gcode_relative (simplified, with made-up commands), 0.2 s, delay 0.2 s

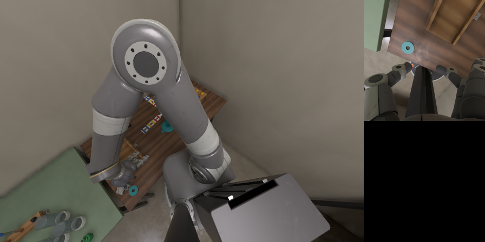R 165 353 156, 0 -1 -100, 78 -63 0, 58, tips 0 -43 172, 30 121 161, 0 39 171, -30 119 162. Base. Camera 2 133 869, 47 -18 -86, -36 -93 0

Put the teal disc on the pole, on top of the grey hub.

G91 G1 X-15.6 Y18.5 Z-31.9 A0.1 B0.3 C1.7 S63.0
M100 (index) 0.0 -1.8 1.5
M100 (ring) 0.0 2.3 -2.4
